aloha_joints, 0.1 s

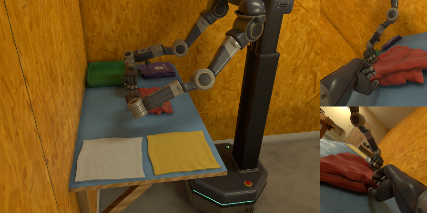R joints 1 47 9 28 64 -89 -106, 574 -35 832, 2 56 -83, 3 83 56, 15, tips 16 34 123, 21 63 124, 4 65 125, -12 61 122, -28 63 109. L joints 20 55 -32 17 96 -91 -113, 574 137 831, 2 -56 -83, -2 83 -56, 12, tips 16 -36 122, 21 -63 124, 4 -64 125, -13 -62 121, -27 -64 109. Torso joints 601. Base. Camera 641 1411 1564, -12 -86 -50, -99 15 -1
[0.354, 0.951, -0.560, 0.289, 1.684, -1.593, -1.975, 0.13, 0.016, -0.036, 0.122, 0.021, -0.063, 0.124, 0.004, -0.064, 0.125, -0.013, -0.062, 0.121, -0.027, -0.064, 0.109, 0.025, 0.816, 0.165, 0.497, 1.110, -1.549, -1.849, 0.16, 0.016, 0.034, 0.123, 0.021, 0.063, 0.124, 0.004, 0.065, 0.125, -0.012, 0.061, 0.122, -0.028, 0.063, 0.109, 0.601, 0.000, 0.000, 0.000]

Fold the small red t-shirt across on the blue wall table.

[0.407, 0.936, -0.653, 0.420, 1.676, -1.561, -1.877, 0.14, 0.015, -0.034, 0.123, 0.021, -0.063, 0.125, 0.004, -0.065, 0.125, -0.013, -0.060, 0.121, -0.027, -0.062, 0.109, 0.027, 0.795, 0.129, 0.612, 1.055, -1.562, -1.755, 0.14, 0.016, 0.035, 0.123, 0.021, 0.063, 0.124, 0.004, 0.065, 0.125, -0.012, 0.061, 0.122, -0.027, 0.063, 0.109, 0.600, 0.000, 0.000, 0.000]
